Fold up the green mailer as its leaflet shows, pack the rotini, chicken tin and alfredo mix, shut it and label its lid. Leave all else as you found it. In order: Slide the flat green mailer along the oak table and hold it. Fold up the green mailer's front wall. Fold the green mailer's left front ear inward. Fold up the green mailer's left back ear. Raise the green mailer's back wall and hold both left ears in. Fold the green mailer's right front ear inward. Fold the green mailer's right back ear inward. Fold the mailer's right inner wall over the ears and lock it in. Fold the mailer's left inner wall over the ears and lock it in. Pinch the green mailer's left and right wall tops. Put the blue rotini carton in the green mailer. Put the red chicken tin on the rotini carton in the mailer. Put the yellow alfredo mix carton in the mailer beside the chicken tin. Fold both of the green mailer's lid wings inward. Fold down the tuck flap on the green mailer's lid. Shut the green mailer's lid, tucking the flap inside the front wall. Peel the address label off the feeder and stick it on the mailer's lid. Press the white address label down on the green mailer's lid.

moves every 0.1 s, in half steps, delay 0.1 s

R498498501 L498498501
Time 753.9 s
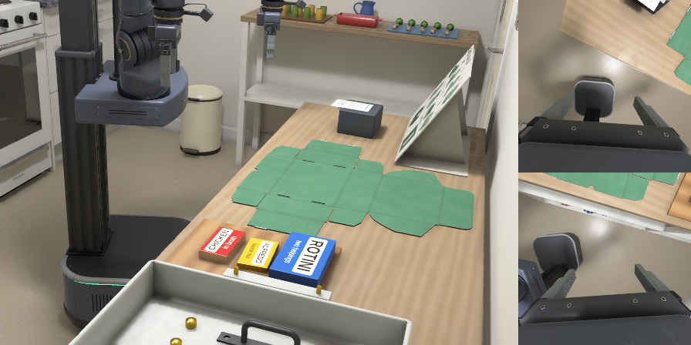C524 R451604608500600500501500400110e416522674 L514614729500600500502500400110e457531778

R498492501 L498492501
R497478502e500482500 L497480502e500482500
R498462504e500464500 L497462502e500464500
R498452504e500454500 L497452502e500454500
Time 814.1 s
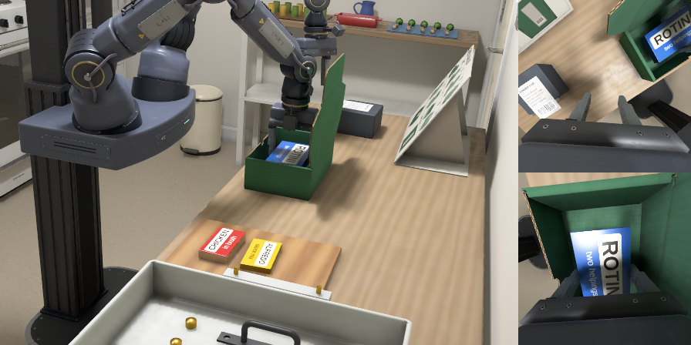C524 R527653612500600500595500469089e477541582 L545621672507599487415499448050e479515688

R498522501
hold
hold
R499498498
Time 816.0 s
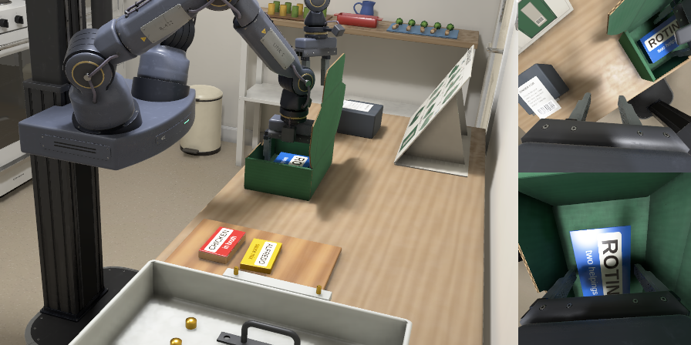C524 R527657611500600500595500469108e478543583 L545621672506599487415499448050e479515688

R480388480500500500476
R469410453
R464448427501500502464
R457476392
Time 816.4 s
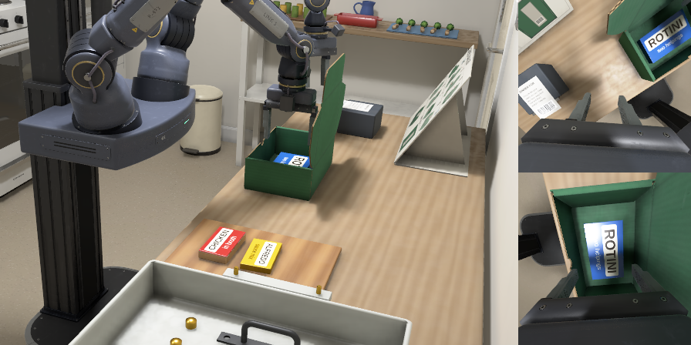C524 R523637607501600500595499468092e467531578 L545621672506599487415498448050e479515688

R450484370500502500491
R442486350
R440490347
R443496352
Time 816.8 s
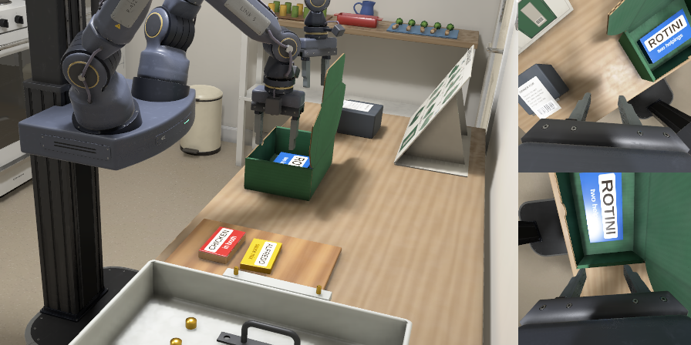C524 R514633580501600500595499468069e454525563 L545621672506599487415498448050e479515688

R445498353
R445502363498502501500
R443506367
R445512370500502500500
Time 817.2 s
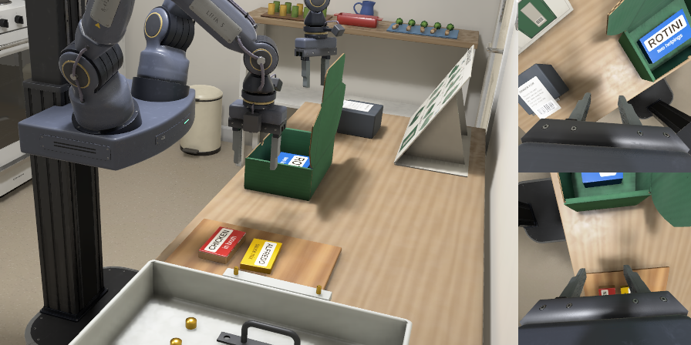C524 R502633550501600500594500467069e441524552 L545621672507599487415499448050e479515688

R448516374
R454538384
R460564397
R473558430
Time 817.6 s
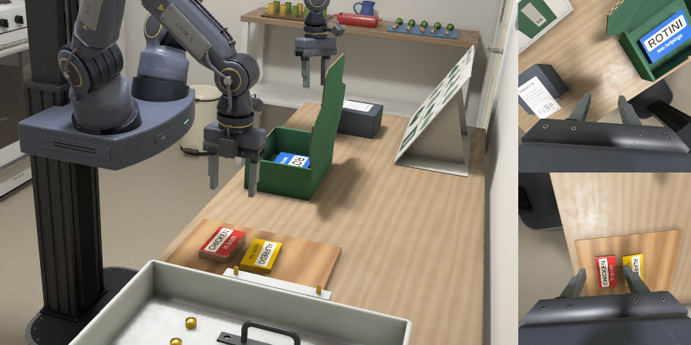C524 R492637523501600501594500466069e435528543 L545621672507599487415499448050e479515688

R488526469
hold
hold
hold
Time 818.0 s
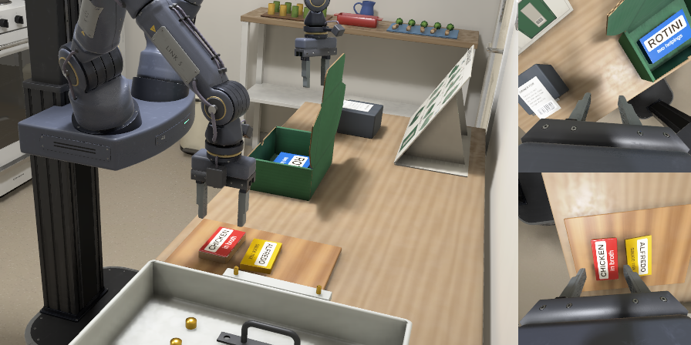C524 R488645514500600501594500466069e436533538 L545621672507599487415499448050e479515688

hold
R500498503
R501496504
hold
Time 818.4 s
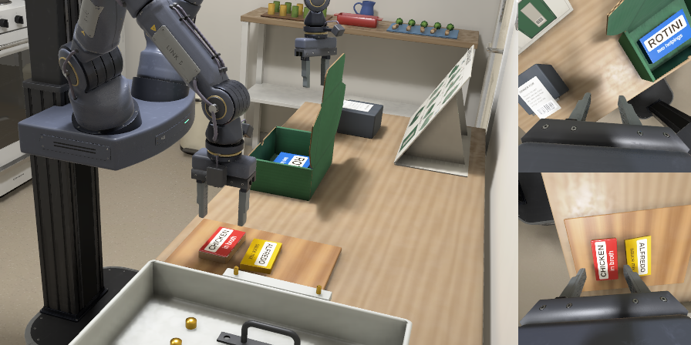C524 R489645514500600500594500466069e436533538 L545621672507599487415499448050e479515688

hold
hold
R500538503
R501574502
R501580502
